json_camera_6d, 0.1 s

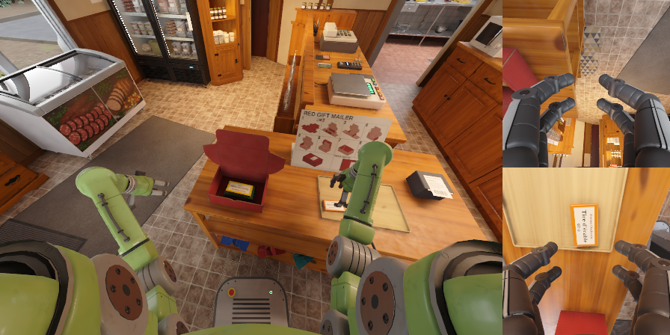R 365 113 697, -1 60 80, -9 79 -60, 71, tips 18 -43 147, 18 44 146, -18 44 146, -18 -43 146. L -380 82 700, 15 17 97, -97 -15 18, 30, tips 18 23 147, 18 -23 147, -18 -23 147, -18 23 147. Base. Head 0 52. Camera 1600, 0 -62 -79
{"right": {"position": [0.365, 0.113, 0.697], "rotation": [0.995, 0.083, -0.045, -0.094, 0.794, -0.600], "gripper": 0.071, "thumb": [0.018, -0.043, 0.147], "index": [0.018, 0.044, 0.146], "middle": [-0.018, 0.044, 0.146], "ring": [-0.018, -0.043, 0.146]}, "left": {"position": [-0.380, 0.082, 0.700], "rotation": [-0.178, 0.973, -0.144, -0.972, -0.151, 0.179], "gripper": 0.030, "thumb": [0.018, 0.023, 0.147], "index": [0.018, -0.023, 0.147], "middle": [-0.018, -0.023, 0.147], "ring": [-0.018, 0.023, 0.147]}, "base": [0.000, 0.000, 0.000], "head": [0.000, 0.902]}

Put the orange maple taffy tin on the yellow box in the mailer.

{"right": {"position": [0.407, 0.115, 0.698], "rotation": [0.997, 0.066, -0.046, -0.080, 0.784, -0.615], "gripper": 0.071, "thumb": [0.018, -0.044, 0.147], "index": [0.018, 0.043, 0.146], "middle": [-0.018, 0.044, 0.146], "ring": [-0.018, -0.044, 0.146]}, "left": {"position": [-0.380, 0.082, 0.700], "rotation": [-0.178, 0.973, -0.144, -0.972, -0.151, 0.179], "gripper": 0.030, "thumb": [0.018, 0.023, 0.147], "index": [0.018, -0.023, 0.147], "middle": [-0.018, -0.023, 0.147], "ring": [-0.018, 0.023, 0.147]}, "base": [0.000, 0.000, 0.000], "head": [0.001, 0.902]}
